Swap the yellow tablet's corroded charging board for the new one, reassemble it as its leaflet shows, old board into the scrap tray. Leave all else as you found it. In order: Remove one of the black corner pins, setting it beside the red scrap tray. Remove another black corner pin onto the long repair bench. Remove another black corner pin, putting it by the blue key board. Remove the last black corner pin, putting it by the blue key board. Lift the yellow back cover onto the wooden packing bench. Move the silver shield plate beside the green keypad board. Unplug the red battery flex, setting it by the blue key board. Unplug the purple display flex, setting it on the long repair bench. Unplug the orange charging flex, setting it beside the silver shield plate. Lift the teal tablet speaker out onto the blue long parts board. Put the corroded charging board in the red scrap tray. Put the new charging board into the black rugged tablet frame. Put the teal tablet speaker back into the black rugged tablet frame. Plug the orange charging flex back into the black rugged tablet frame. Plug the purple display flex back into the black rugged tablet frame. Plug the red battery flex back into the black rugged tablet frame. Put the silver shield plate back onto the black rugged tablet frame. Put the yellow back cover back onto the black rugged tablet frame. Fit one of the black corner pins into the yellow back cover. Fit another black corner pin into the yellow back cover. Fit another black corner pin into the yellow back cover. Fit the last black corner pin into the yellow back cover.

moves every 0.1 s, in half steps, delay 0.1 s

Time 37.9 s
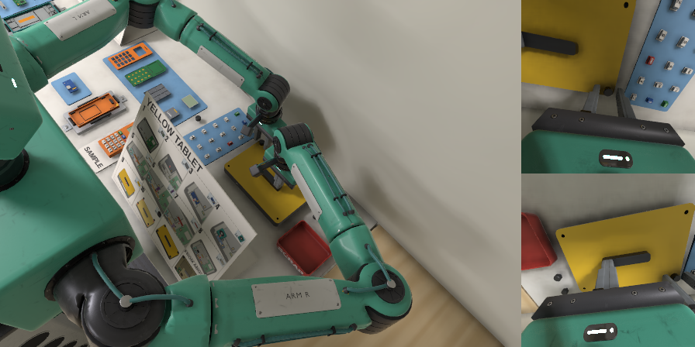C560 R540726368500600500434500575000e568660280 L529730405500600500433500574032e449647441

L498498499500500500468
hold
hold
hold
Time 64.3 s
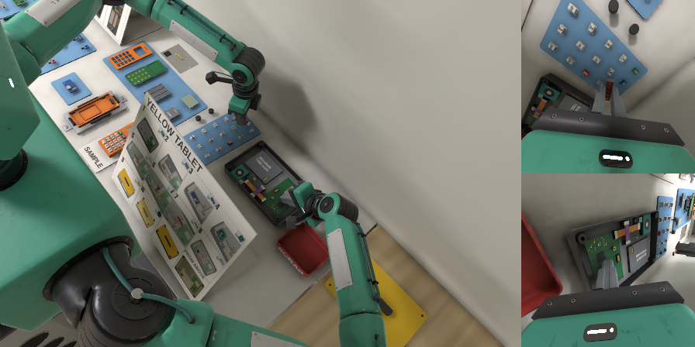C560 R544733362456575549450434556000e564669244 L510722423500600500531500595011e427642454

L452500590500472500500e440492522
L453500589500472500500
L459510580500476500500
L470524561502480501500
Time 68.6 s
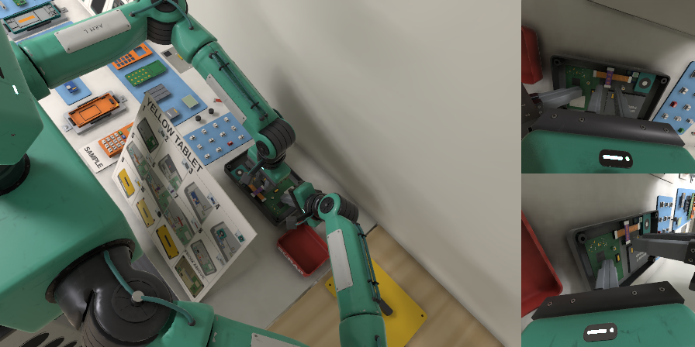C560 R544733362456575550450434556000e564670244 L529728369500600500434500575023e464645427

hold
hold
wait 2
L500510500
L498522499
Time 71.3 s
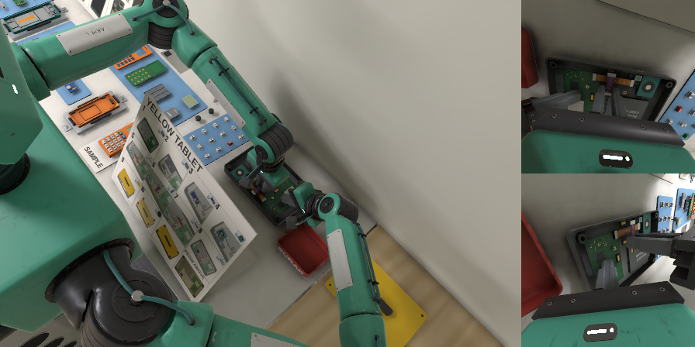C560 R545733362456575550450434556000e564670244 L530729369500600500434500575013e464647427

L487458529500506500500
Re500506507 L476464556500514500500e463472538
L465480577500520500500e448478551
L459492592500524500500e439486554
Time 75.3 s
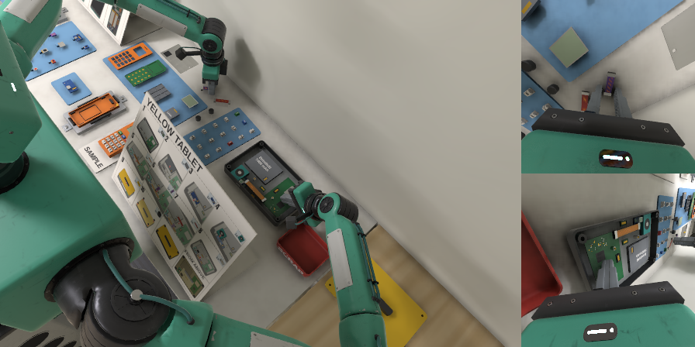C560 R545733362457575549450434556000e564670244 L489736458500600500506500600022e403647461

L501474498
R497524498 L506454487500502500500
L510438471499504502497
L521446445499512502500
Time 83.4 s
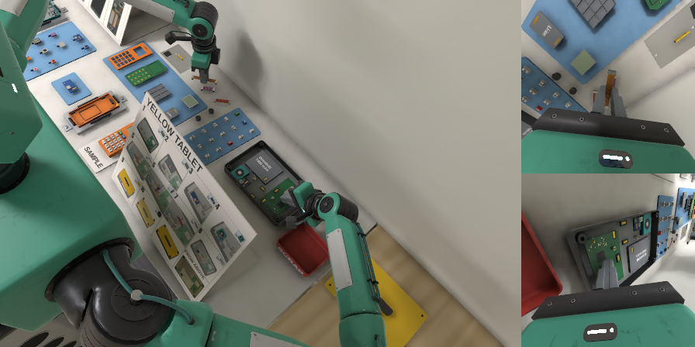C560 R545733362457576549450434556000e564670244 L481723460500600499513500599011e392640462

L479538546500488500500
L492554521
L499552506
L500540500
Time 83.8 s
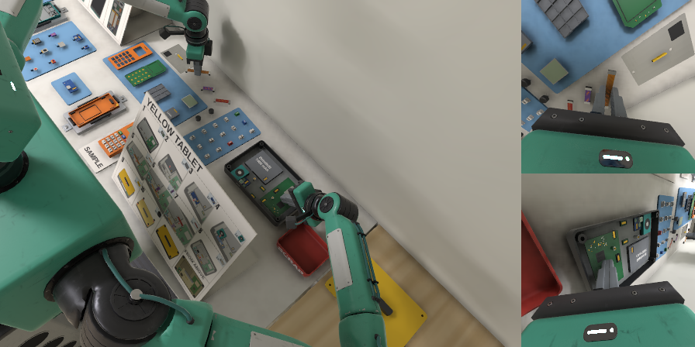C560 R545733362457576549450434556000e564670244 L477732469500600499506501600011e391646462

L501524498
L501516498
hold
hold
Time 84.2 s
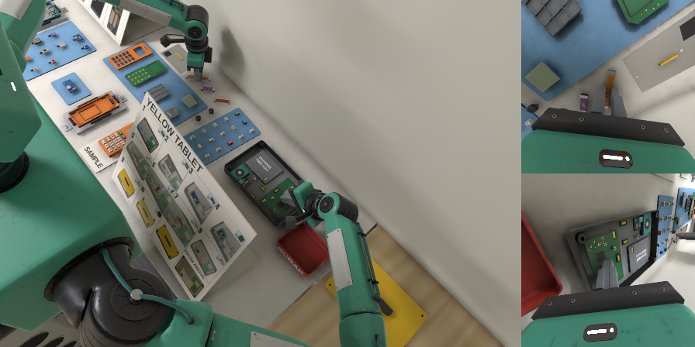C560 R545733362457575549450434556000e564670244 L477736469500600500506500600011e391647462

L500500500
hold
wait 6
L500500500500500500510
L500500500500500500508
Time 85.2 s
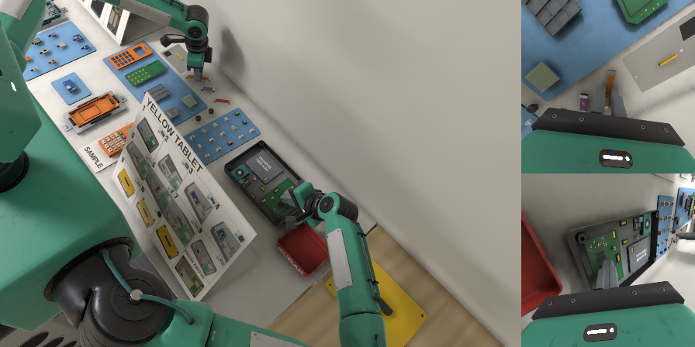C560 R545733362457575549450434556000e564670244 L477736469500600500506500600021e391647462

hold
L501498498
L501496498
L501484498
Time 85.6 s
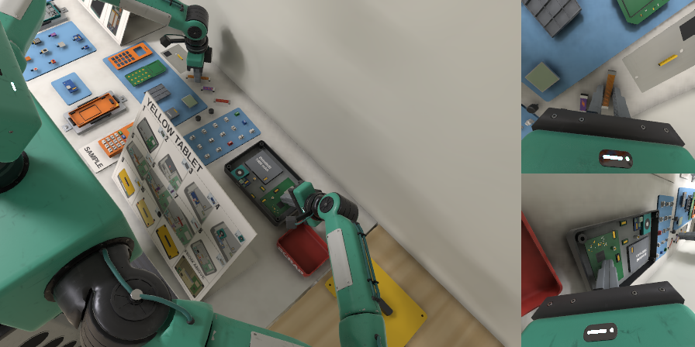C560 R545733362457575549450434556000e564670244 L477735469500600500506500600019e391647462

L503466495
L507446481500496500500
L516438463502492501524
L528454435501484503500e529478499
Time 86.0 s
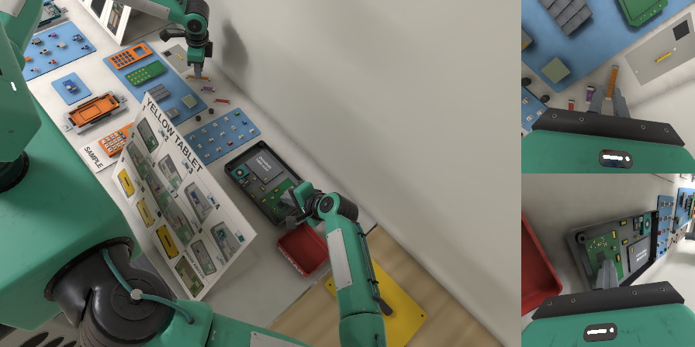C560 R545733362457576549450434556000e564670244 L479726465501600500503500600029e390643462

L539476412499476502500e546484497
L542492404500474500500e549496497
L543498402500474500500e557500495
L541500401498476499500e559500491
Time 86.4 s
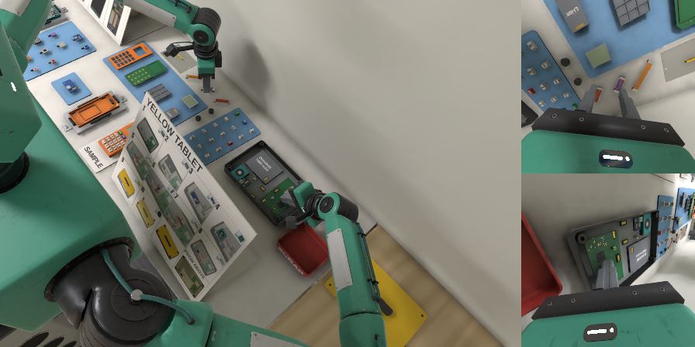C560 R545733362457575549450434556000e564669245 L487723445500600500484500599043e401641462

L540500403498476499500e566498488
L540500403499476502500
L542498404500476500500
L540500403500474500500
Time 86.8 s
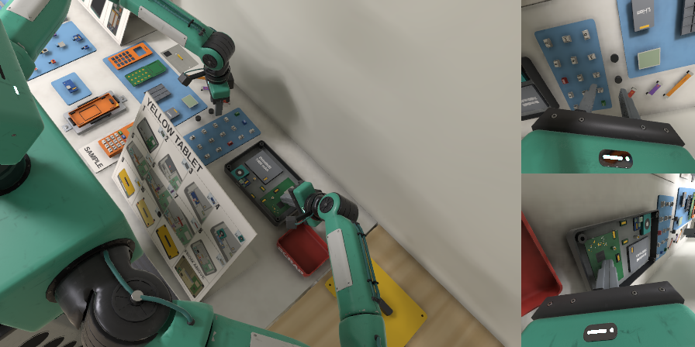C560 R545733362457575549450434556000e564670244 L496723424500600500466500594043e415641459

L543500402498474499500
L543500402498476499500e579504470
L540500403500476500500e579502466
L541500401500474500500e579504461
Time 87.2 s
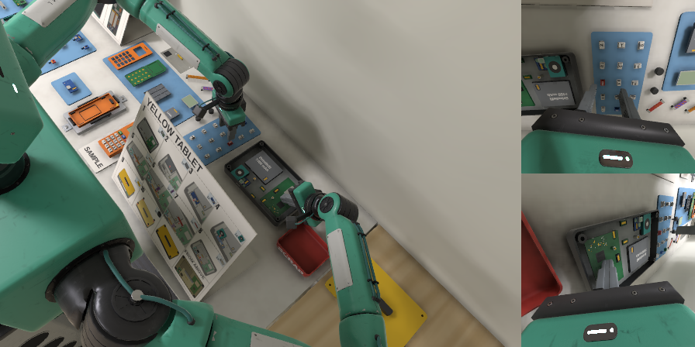C560 R545733362457575550450434556000e564670244 L506723400500600501447499585043e432642452

L541502405498474499500e577512458
L539502412498476499500e571510456
L529510424500480500500e561512460
L518524455500488500500
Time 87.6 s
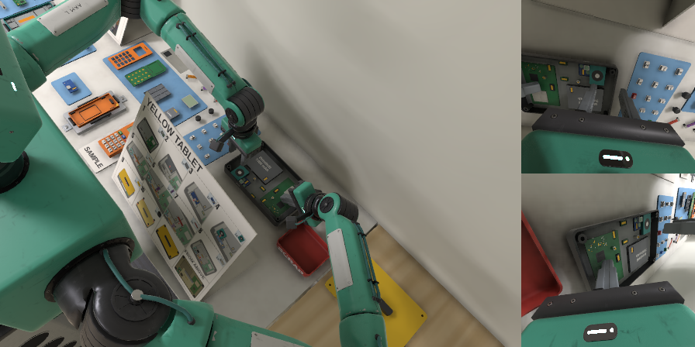C560 R545733362457575550450434556000e564670244 L514724382500600500434500575043e447644443

L509530482
L499522497
hold
L500500500
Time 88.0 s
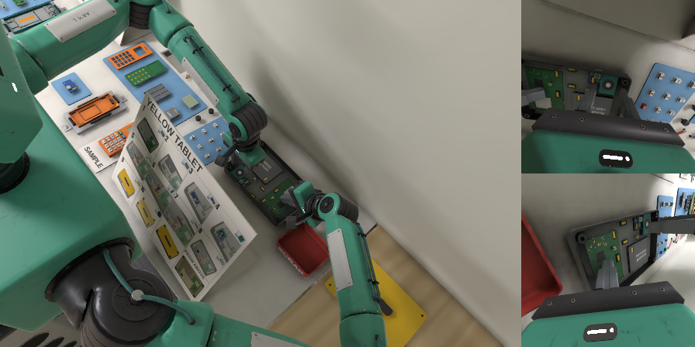C560 R545733362457575550450434556000e564670244 L514728381500600500433500574043e449647441

hold
hold
L499500502
hold
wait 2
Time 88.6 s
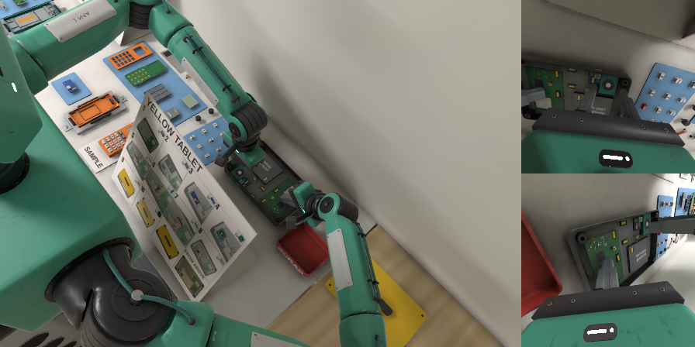C560 R545733362457575550450434556000e564670244 L514728381500600500433500574043e449647441

L499510502
L501520503
L501524503
L499520502
L498514499
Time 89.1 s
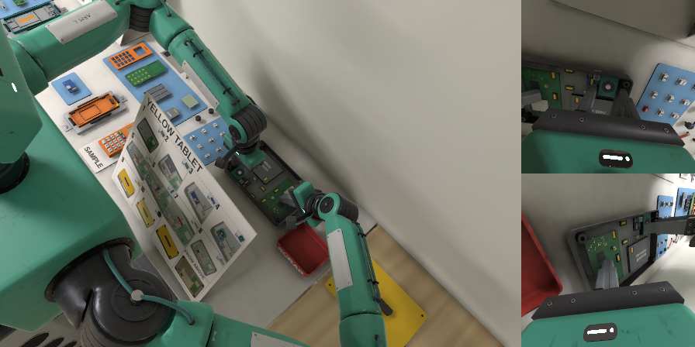C560 R545733362457575550450434556000e564670244 L514732381500600500433500574043e450650441

L500508500
L500504500
hold
L500500500500500500460
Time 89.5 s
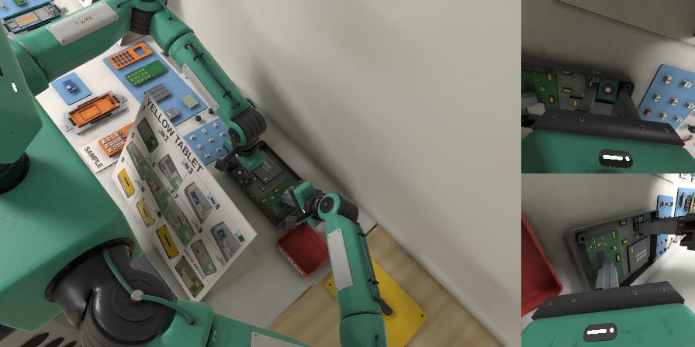C560 R545733362457575550450434556000e564670244 L514734381500600500433500574043e450650440

L499500502500500500460
L499500502500500500466
hold
hold
hold
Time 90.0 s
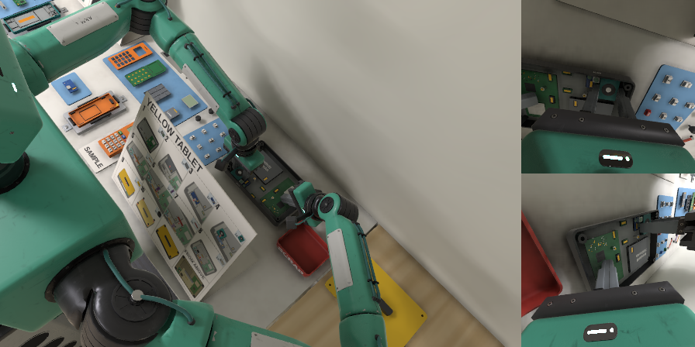C560 R545733362457575550450434556000e564670244 L514734381500600500433500574033e450650440

L499494502
L499488502
L499484502
L499484502
L500488500
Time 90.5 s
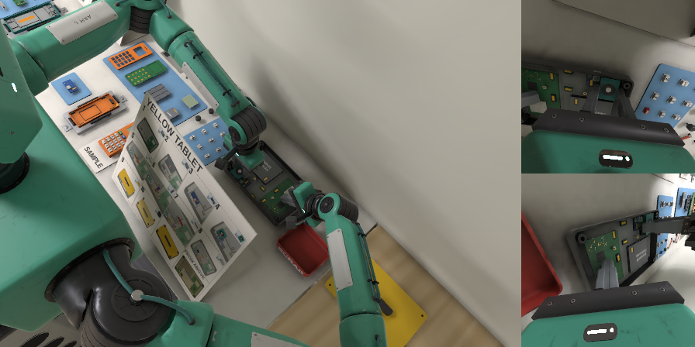C560 R545733362457575550450434556000e564670244 L514731381500600500433500574033e449649441

hold
hold
hold
hold
R497506498 L499482502e499484502
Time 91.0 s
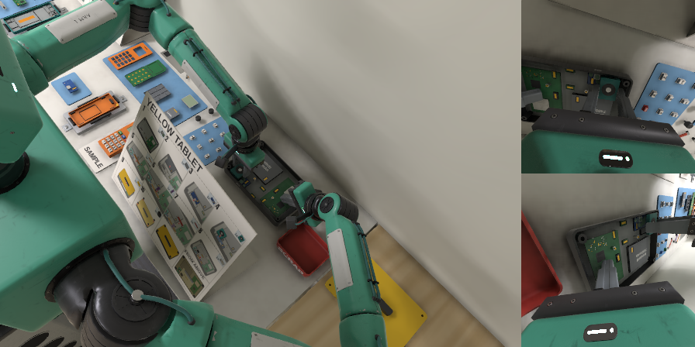C560 R545733362457575550450434556000e564670244 L514730381500600500433500574033e449649441

R494484499 L496466507
R484454504 L482458526
R472430511496500495520 L463462546
R463442515485500486500 L448476567
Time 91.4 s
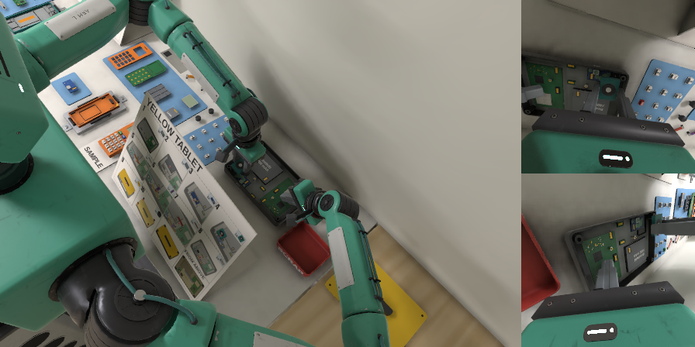C560 R543727363457576548450435557000e565666245 L512724385500600500433500574033e443643445

R460468516476500478500 L441494581e421488546
R458488519472500476500 L440502588e415490544
R454496519471500475500 L439500585e413496539
R446500519472498474500e512472601 L440500583e414496534
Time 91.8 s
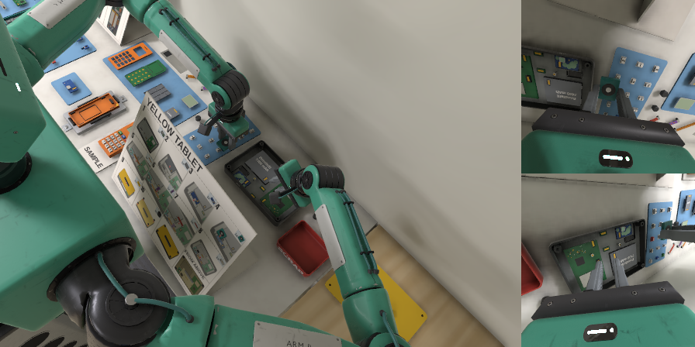C560 R533721367472591531440458568020e568660259 L499722404500600500433501574033e425641455

R444500520470498472500 L438500587e412496529
R443500521472500474500 L438498587e410496525
R444504520472500474500 L438502587e414502518
R450504517472500476500 L439500585e417500513
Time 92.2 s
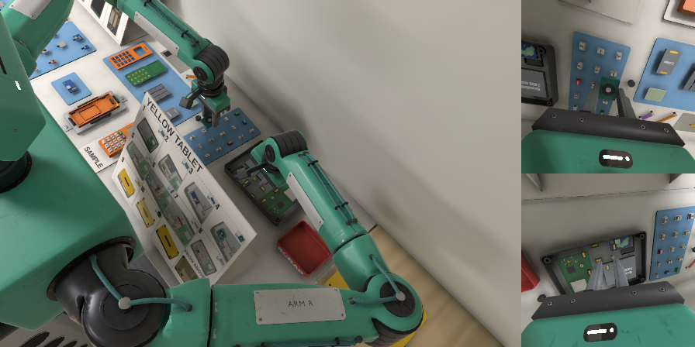C560 R523721371489599513435483574020e568654284 L487722421500600500433501574033e405640461

R459508513475500480500 L440498583e419498510
R474520508485500486500 L441498586
R485534502 L440502583
R495526497 L442500582
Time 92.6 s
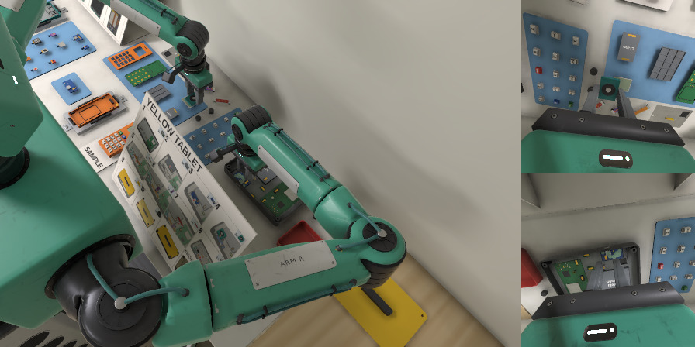C560 R515726374501600498434502575020e565654298 L473722442500600499433501575033e387640462

L443498583
R501500498 L447506576
L456518562
Re501502503 L473536537e488508497
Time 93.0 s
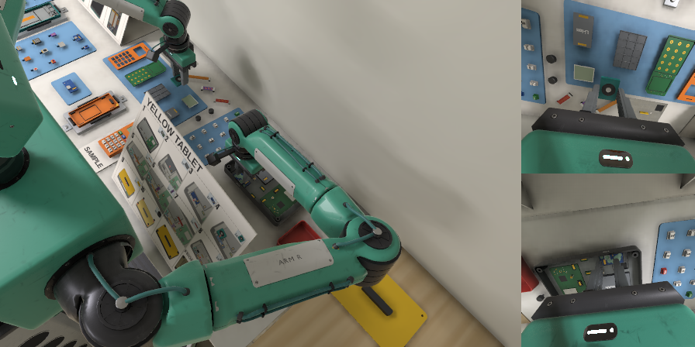C560 R515727374501600498434502575020e565654299 L462724459500600499433501574033e373642461

L489550514
L499544502
L499532497
L498524496
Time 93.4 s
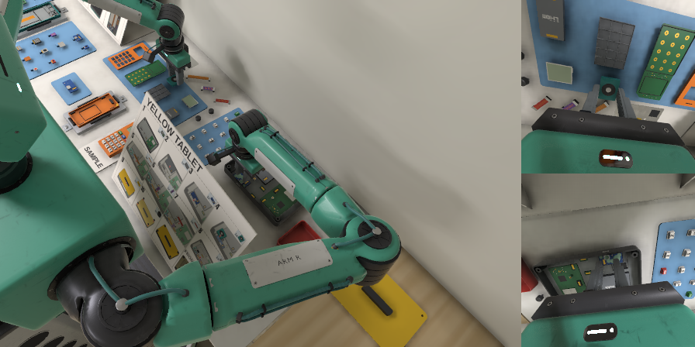C560 R515727374501600498434502575020e565654299 L460733461500600500433500574033e374645461

L499514497
hold
hold
hold
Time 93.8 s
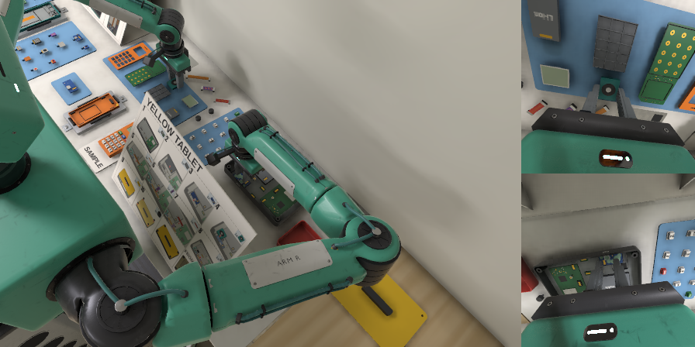C560 R515727374501600498434502575020e565654299 L460735461500600500433500574033e374645462

hold
hold
R499498497
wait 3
R502510497502498501500e498500499 Le510494499
R504522498503498502500
